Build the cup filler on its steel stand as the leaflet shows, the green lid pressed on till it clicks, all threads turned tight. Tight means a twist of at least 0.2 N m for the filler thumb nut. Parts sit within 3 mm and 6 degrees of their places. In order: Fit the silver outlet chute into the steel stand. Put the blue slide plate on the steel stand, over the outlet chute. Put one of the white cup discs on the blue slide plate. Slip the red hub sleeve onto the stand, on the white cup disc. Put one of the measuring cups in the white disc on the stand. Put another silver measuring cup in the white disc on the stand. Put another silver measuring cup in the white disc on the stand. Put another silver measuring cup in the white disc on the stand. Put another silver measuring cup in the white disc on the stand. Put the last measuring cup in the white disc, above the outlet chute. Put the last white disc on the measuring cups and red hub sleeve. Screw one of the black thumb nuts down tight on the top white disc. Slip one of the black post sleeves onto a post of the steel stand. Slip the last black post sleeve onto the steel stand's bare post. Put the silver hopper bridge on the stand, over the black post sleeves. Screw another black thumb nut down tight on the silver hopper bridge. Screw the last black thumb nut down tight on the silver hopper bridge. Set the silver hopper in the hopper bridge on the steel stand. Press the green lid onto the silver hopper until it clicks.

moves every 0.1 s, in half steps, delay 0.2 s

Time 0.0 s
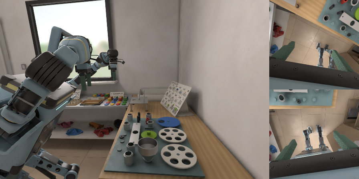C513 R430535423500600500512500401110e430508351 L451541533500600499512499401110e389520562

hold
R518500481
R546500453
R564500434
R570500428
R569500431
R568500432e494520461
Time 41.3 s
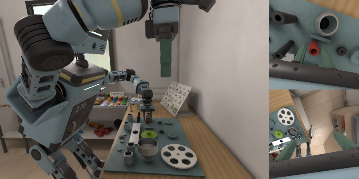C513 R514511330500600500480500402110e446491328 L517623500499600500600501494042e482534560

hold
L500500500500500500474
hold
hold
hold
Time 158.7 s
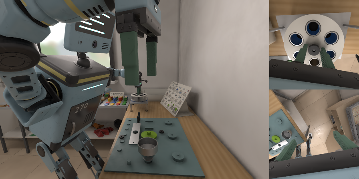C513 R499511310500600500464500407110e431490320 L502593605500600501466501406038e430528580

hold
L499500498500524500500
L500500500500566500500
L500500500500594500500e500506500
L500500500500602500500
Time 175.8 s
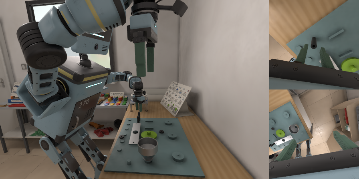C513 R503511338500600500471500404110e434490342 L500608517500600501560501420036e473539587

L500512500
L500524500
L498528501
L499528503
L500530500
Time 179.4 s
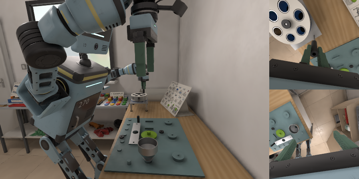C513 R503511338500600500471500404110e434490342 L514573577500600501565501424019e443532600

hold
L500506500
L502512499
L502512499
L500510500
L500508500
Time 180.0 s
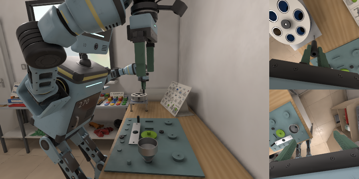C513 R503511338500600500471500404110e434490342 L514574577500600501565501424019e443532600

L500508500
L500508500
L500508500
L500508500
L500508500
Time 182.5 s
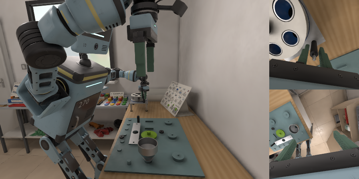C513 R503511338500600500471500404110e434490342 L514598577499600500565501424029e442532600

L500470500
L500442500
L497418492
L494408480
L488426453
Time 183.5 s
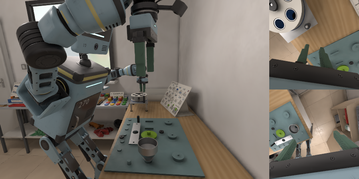C513 R503511338500600500471500404110e434490342 L511577559500600500565500424032e445532600

L478542407
L478542407
L478544407
L479544409498498501503e570512464
L480544408e573514457
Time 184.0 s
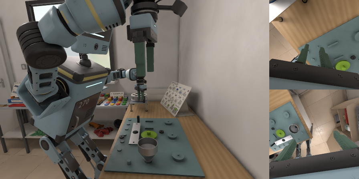C513 R503511338500600500471500404110e434490342 L506587536500600501565500424032e458534596

L480542408e576516448
L478544407e575522444
L480544410e572526439
L484546427
L488542448499498498500
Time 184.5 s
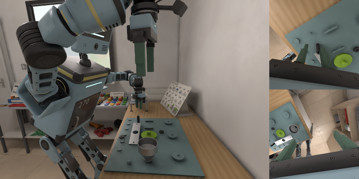C513 R503511338500600500471500404110e434490342 L500601508500600500566500425035e478538583

L494524473
L497508492
hold
L500500500
L500502500
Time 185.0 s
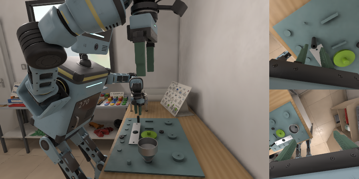C513 R503510338500600500471500404110e434490342 L497608498500600500567500426035e487543574

L500512500
L501522502501502502500
L500528500
L500530500500500500500
L500530500
L500528500
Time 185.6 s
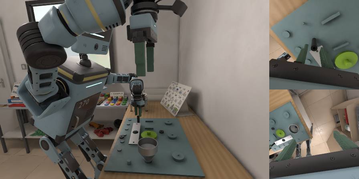C513 R503511338500600500471500404110e434490342 L497612498499600500566500425035e487545574

L500520500
L500514500
hold
hold
L500500500500500500474
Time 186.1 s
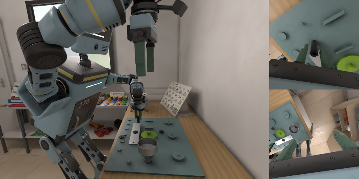C513 R503511338500600500471500404110e434490342 L497618498500600500566500425035e487548573

hold
hold
hold
hold
hold
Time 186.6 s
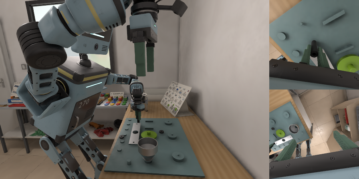C513 R503511338500600500471500404110e434490342 L497619498500600500566500425019e487548573

L500478500
L501452504
L504430517
L506416534e476454532
L508418557
L511428576
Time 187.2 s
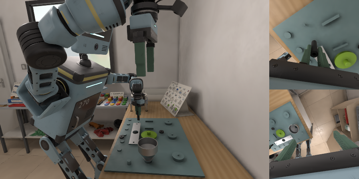C513 R503511338500600500471500404110e434490342 L498610500500600500566500425019e486544575

L515440588501498502500
L516448594
L517450596
L517450596
L517450596500498500500
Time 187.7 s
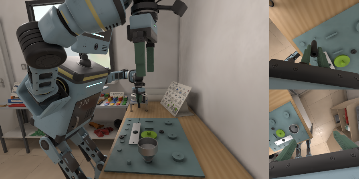C513 R503511338500600500471500404110e434490342 L501589523500600500567500426019e468535590

L517450596
L516450594
L517450596503498501500
L517450596e464502511
L517452596e472508509
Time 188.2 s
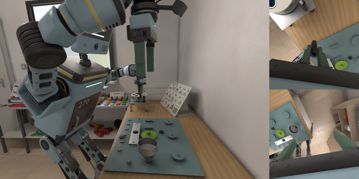C513 R503511338500600500471500404110e434490342 L506575550500600500568500426019e449532599

L518462598500498500500
L519474602
L518490605
L521502606502498499500
L522510607
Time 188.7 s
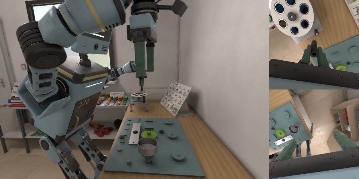C513 R503510338500600500471500404110e434490342 L509565574499600499569500427019e441532601

L521510608
L521510608503498501500
L522512607e524504496
L523514609502498499500
L523516605
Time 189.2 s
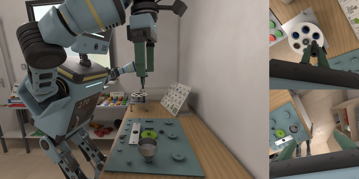C513 R503510338500600500471500404110e434490342 L514567607499600499570500428019e440531601

L519524588
L515528567504498499500
L510518537
L506506513
hold
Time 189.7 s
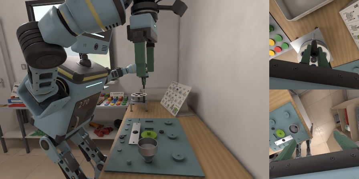C513 R503511338500600500471500404110e434490342 L518572630499600500571500429019e449532599

hold
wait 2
L502502499
L503502498
hold
hold
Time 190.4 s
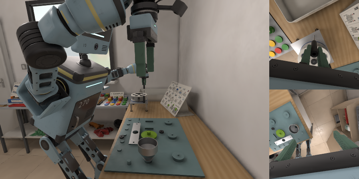C513 R503511338500600500471500404110e434490342 L518573631499600501571501429019e450532598

hold
L498506501
L498512501
L498512501
L500508500
L500508500
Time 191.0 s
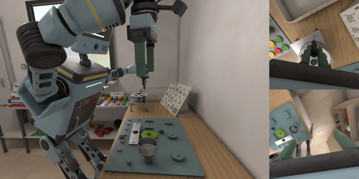C513 R503511338500600500471500404110e434490342 L519574631499600501571501429019e450532598

L500508500
L500510500
L502508499
L502508499
L502508499
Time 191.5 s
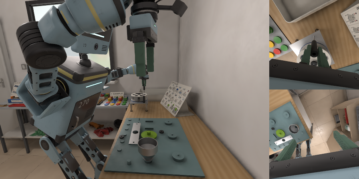C513 R503511338500600500471500404110e434490342 L518576631499600501571501429019e450532598

L500508500
L500512500
L500528500
L502544499
L503550501
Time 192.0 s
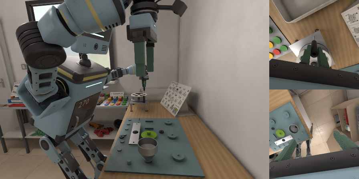C513 R503510338500600500471500404110e434490342 L518578631499600501571501429019e449532599

L502542499
L502540499
L502540499
L502540499
L502540499
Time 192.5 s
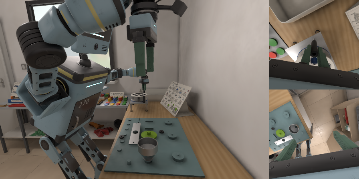C513 R503510338500600500471500404110e434490342 L518589631499600501571501429019e449533599

L502528499
L502514499
L502504499
hold
hold
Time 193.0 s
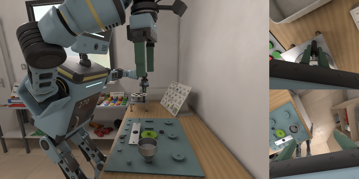C513 R503510338500600500471500404110e434490342 L518598631499600501571501429019e449533599

L502502499500500500510
L502502499500500500509
hold
hold
L498482501
L498456501
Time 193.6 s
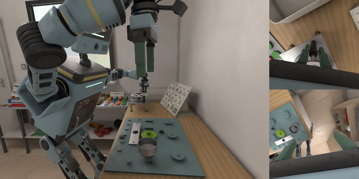C513 R503511338500600500471500404110e434490342 L518598631499600501571501429028e449533599

L498430497
L498410489
L494408473500496500500e487500506
L488418448500494500500e478504507
L484440424500492500503
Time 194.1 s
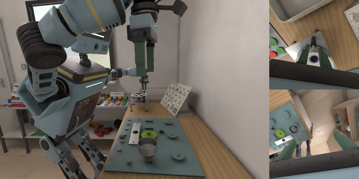C513 R503511338500600500471500404110e434490342 L518584630500600501571501429028e448532599

L481466409501488502500
L480486401501488502509
L480498396500488500500
L480502396500488500506
L481504393500488500500e489504502
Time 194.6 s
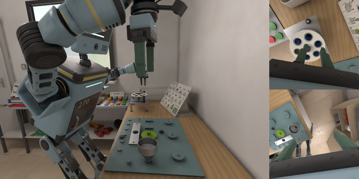C513 R503511338500600500471500404110e434490342 L515570609500600502577501436037e440532601

L481506393500488500506e498508501
L482508395498488501500
L481514398498488501506
L479524399500488500500
L482532399500488500505
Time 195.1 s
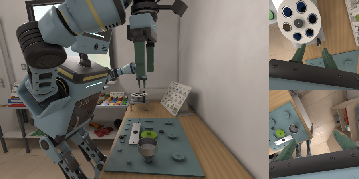C513 R503510338500600500471500404110e434490342 L511570584501600504583501444049e438532601

L483540404500488500500
L484544406499490498506
L482544407499490498500
L482542407500488500505
L484542406500488500500
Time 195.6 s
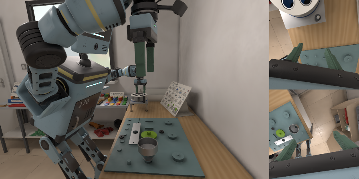C513 R503511338500600500471500404110e434490342 L506580554502600505589501454066e446532600

L484542406499490498500
L483542408499490498500
L482542407500488500500e581514456
L484542406500488500500
L485540407501490497500
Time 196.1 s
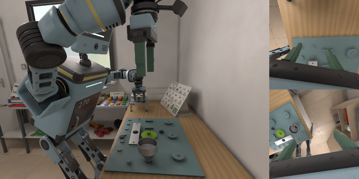C513 R503511338500600500471500404110e434490342 L502591528502600505593500464071e464535593

L483542408499490498500
L483542408499488498500
L485542407502488499500e573530414
L484542406502490499500e567530409
L484542406499490498500e555534405
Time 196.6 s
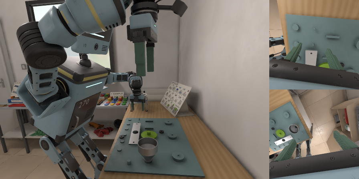C513 R503510338500600500471500404110e434490342 L498602505502600506596499473071e486542575

L482544407499490498500e546538403
L484544410499490498500
L486544421499490498500
L489544436499492498500
L493534457
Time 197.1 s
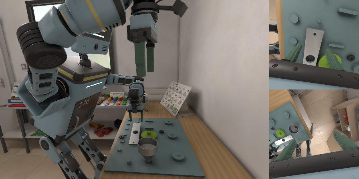C513 R503511338500600500471500404110e434490342 L493615477503600507599499484071e502551549

L498516482500498500500
hold
hold
hold
hold
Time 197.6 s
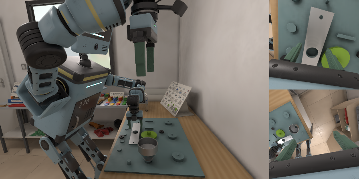C513 R503511338500600500471500404110e434490342 L492622467503600508599498488071e504557538

hold
hold
L498498501
hold
L500500500
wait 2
L500504500
L500510500499500503500
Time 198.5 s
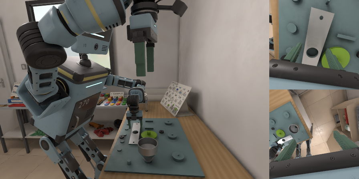C513 R503511338500600500471500404110e434490342 L492622467503600507599498488071e503557538

L500512500
L500512500
L500514500
L501516502
L501510502
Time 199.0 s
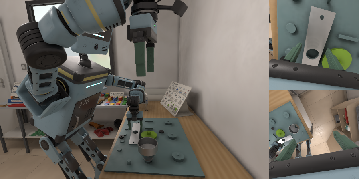C513 R503511338500600500471500404110e434490342 L492624467501600507599499488071e503558539

L500504500
hold
L500500500500500500475
hold
hold
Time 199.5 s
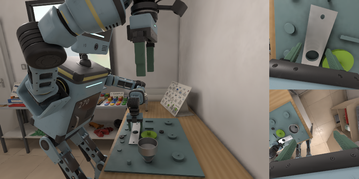C513 R503511338500600500471500404110e434490342 L492627467502600507599499488071e503559539

hold
hold
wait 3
L502482506
L504464517
L508452542
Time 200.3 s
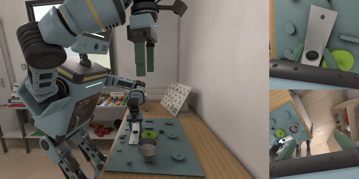C513 R503511338500600500471500404110e434490342 L492626468501600507599499488057e503559539

L510448567
L516446583e476454595
L517448589498498501500e465452597
L516450590e455456599
L516450590e447458594
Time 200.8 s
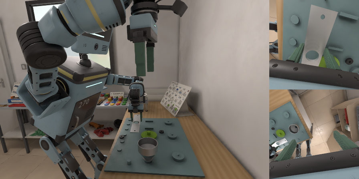C513 R503510338500600500471500404110e434490342 L494615481502600507599499488057e500551554

L517450589500500500500
L517450589
L519450591498498501500
L517450592
L516450590
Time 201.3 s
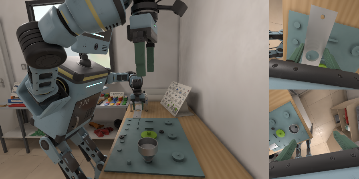C513 R503511338500600500471500404110e434490342 L499601506501600506599499489057e484540578

L517450589
L517450589500500500500
L517450589
L517452589498498501500
L519456591
